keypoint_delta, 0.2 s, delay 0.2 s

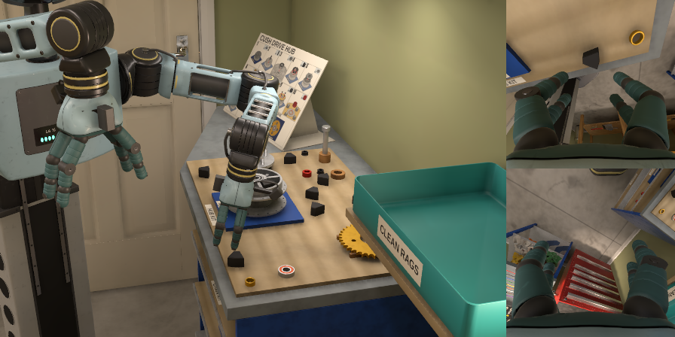R -227 414 875, 0 100 0, 72 0 70, 112, tips 19 -66 131, 19 66 131, -19 66 131, -19 -66 131. L -53 696 1217, -21 98 2, -6 1 -100, 61, tips 19 39 131, 19 -38 131, -19 -39 131, -19 38 131. Base. Camera 785, 0 41 91, 100 0 0

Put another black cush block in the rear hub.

R500500501 L499525499499499495501500504i500500500m500500500r500500500 B500500500
